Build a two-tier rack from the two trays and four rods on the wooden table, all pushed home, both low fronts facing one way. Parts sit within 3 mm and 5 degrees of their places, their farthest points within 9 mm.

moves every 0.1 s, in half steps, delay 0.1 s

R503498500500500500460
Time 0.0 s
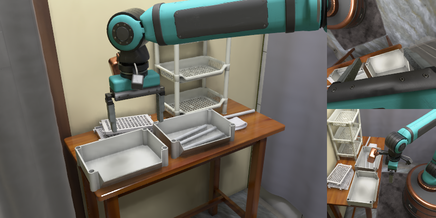C525 R482588418500600500408500460110

R505500504500502500460
R509504511502508501460
R517514525503516502460
R527524542506526502463
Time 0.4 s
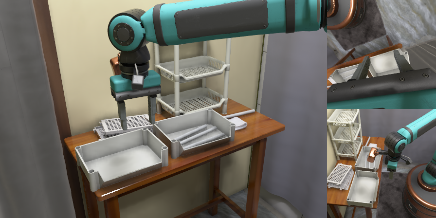C525 R483590420500600501407500464041

R532532558509534501500
R538538567510540503500
R542542572512544501500
R543542573512546501500
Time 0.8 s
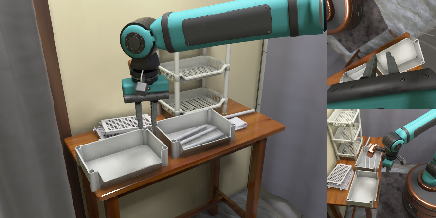C525 R489597432499600506401500486025

R542542575513546499500
R543542573513544499500
R543542573513544499500
R545542574514544498500
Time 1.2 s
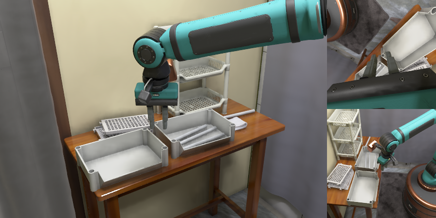C525 R496605445502599513401500515025

R545542574512544497500
R544544572512544497500
R544544572511544495500
R544542572512544494500
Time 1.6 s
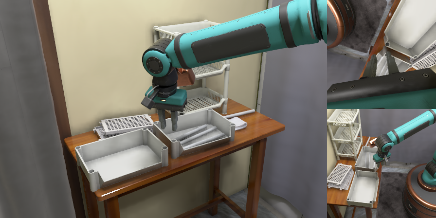C525 R504613459508598518409500542025

R544542572510544493500
R544542572510546493500
R544542572510546493500
R544542572509544491500
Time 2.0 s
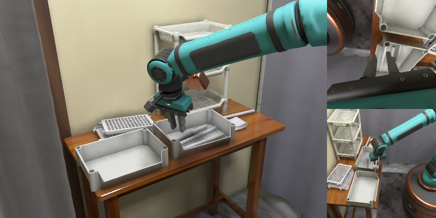C525 R511621472518596520424500566025

R544542566507542493500
R540540561506538492500
R532532548505532494500
R524522535504522495500
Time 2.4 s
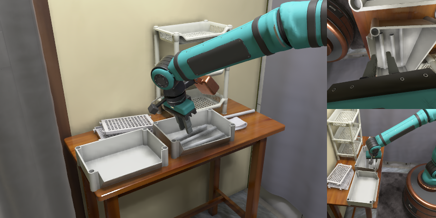C525 R518629483527595518443500582025

R514514518502512497500
hold
hold
hold
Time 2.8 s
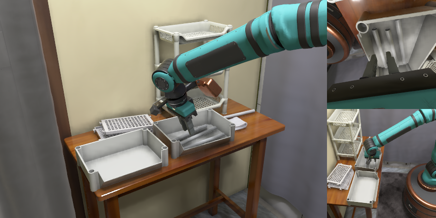C525 R520631486529594518447500585025

hold
hold
R504496498
R504494498
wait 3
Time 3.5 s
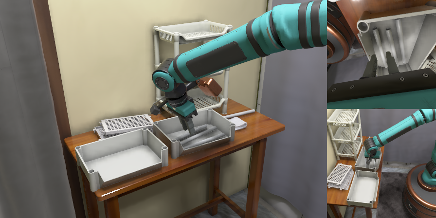C525 R520630486529594518447500585025

R506508499
R508520499
R514540501
R518554503502502501500
R521560505
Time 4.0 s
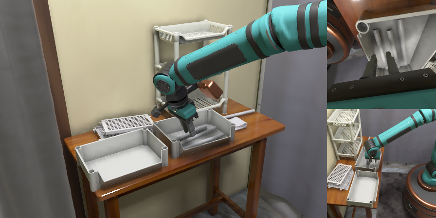C525 R521635486529594518447500585025

R520556507
R515542506
R512530504
R508516503
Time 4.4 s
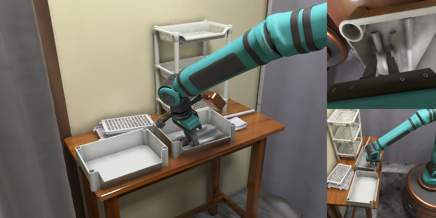C525 R524645487529594518448500585025

R506508502
R503502500
hold
R501498498500500500475
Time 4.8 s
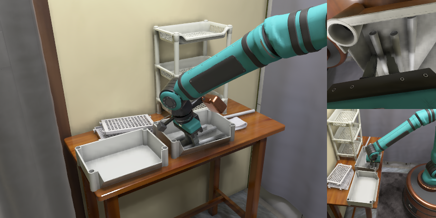C525 R525647487529594518448500585025

hold
hold
hold
hold
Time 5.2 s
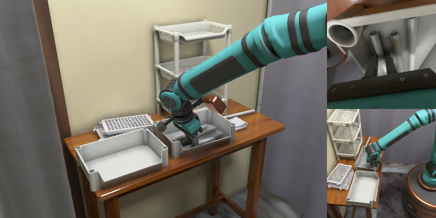C525 R525647487529594518448500585013

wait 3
R503488500499500502500
R502474501498502506500
R500450503492504514500
R498432503489508522500
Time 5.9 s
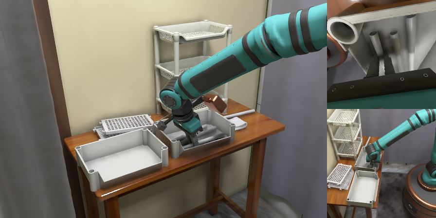C525 R525645488527595517448500586013

R496418502484510528500
R494414498483512534500
R490418490480514538500
R487426483482514539500
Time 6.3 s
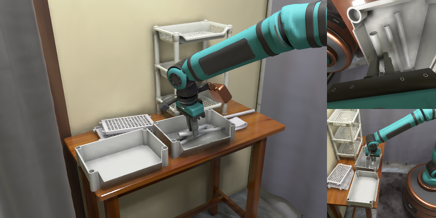C525 R524631488511599506454500589013

R482434480483514540500
R478440476483514540500
R473444473483516540500
R468448472485516541500
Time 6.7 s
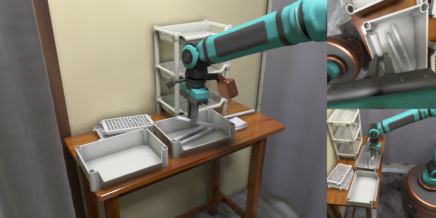C525 R520619484487599495462499593013

R465448470488518541500
R461446469488518541500
R455444467489520539500
R452444468491522540500
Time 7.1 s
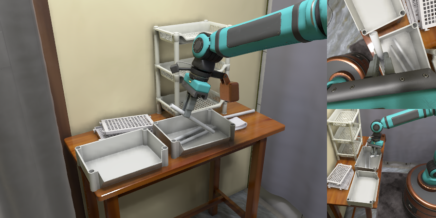C525 R513610479462592490473499596013

R450444466492524539500
R452444468495524538500
R455448470495524538500
R460450471497526538500
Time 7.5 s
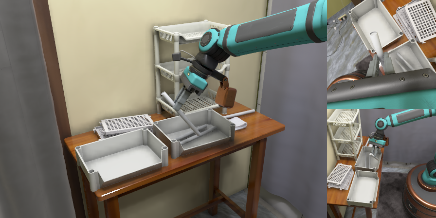C525 R504601473440580493488500599013

R467454471499526539500
R474456471502526538500
R482464474503526537500
R486470475503526537500
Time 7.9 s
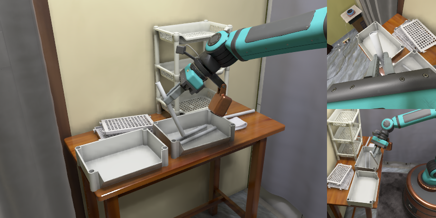C525 R498592468421561505506500600013

R492476474505526538500
R496486475506524536500
R502498477507522532500
R506510482507518525500
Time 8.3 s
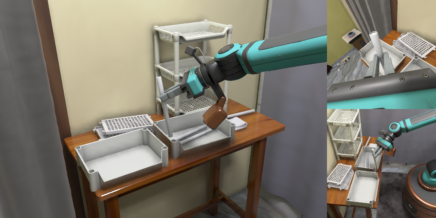C525 R497589464412544518520500598013

R507516487504514518500
R507514493
R505508496
R502502497502502501500
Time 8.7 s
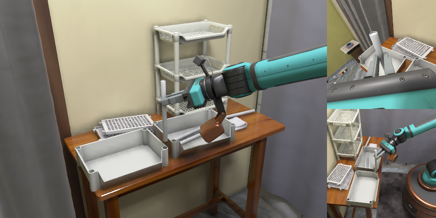C525 R498592462410535525527500596013

hold
hold
hold
hold
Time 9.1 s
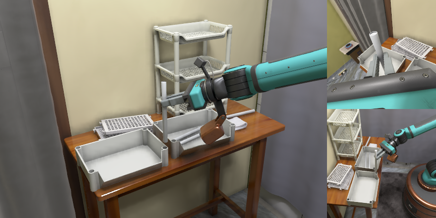C525 R498592462410534526528500596013

hold
R500504497
R498512499
R498522499499498502500
R498526499
R500524497
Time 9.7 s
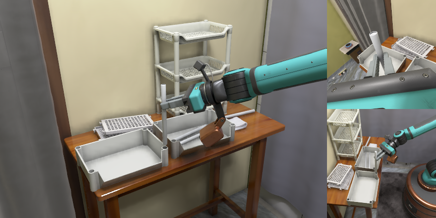C525 R497596462409534525527500596013

R500520497501500498500
R498520499500500497500
R500520500
R500518500500500497500
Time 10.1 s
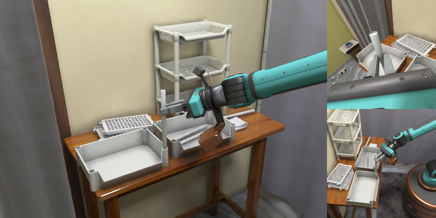C525 R497599462410535525527500596013

R500514500500500497500
R500514500
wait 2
R500506497500500497500
R500500497500500500500
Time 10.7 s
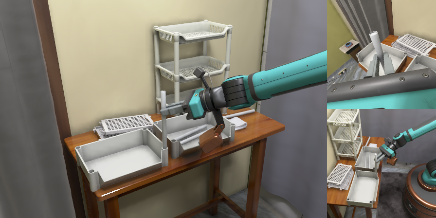C525 R497600462409534525527500596013

R501498496
R500498497500500500513
hold
hold
hold
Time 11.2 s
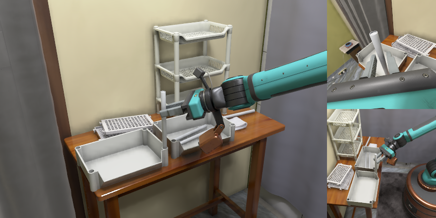C525 R497600462409534525527500596026

R504496498
R514492495
R524490490
R538486488498496496500
R547488490499492492500
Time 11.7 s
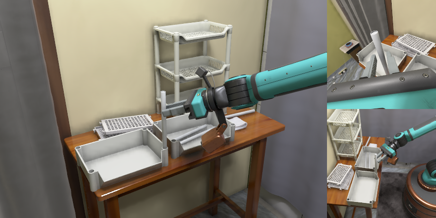C525 R500599460409534525526500596026

R545496496497486483500
R534508500496480475500
R523520509495476469500
R518526513495474466500
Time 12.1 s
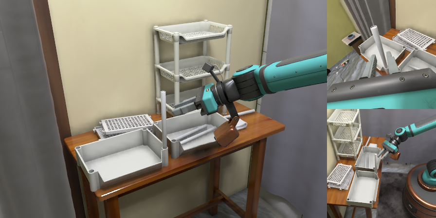C525 R507599461413547514516499599026

R516530519496472465500
R515530521497472463500
R515532523499472464500
R516532526500474463500
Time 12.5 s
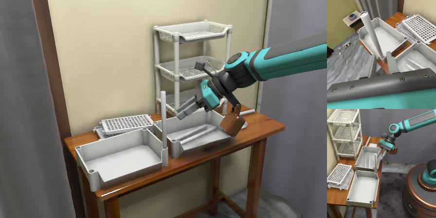C525 R510605464424565499498500600026

R518532530501474464500
R515532533504476464500
R516532536505476462500
R515532538507476463500
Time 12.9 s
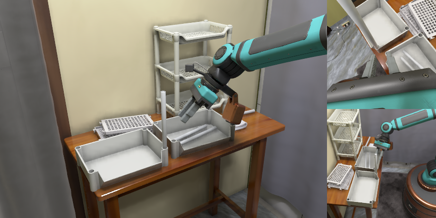C525 R513612471445583489481500598026

R515532541508476461500
R516532543510478463500
R516528543513478462500
R514526542513478462500
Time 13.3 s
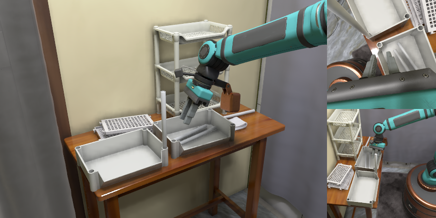C525 R515617478464593488469500595026

R512526541514478463500
R512524541514480463500
R511520540517480466500
R510518537517478466500
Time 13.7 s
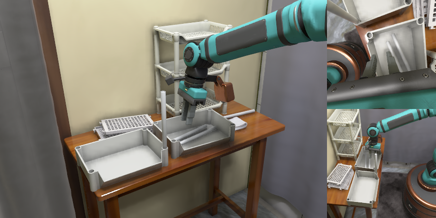C525 R517622486487599494456500590026

R510514537519478467500
R510514534519478467500
R509514531519480470500
R508512526517482473500
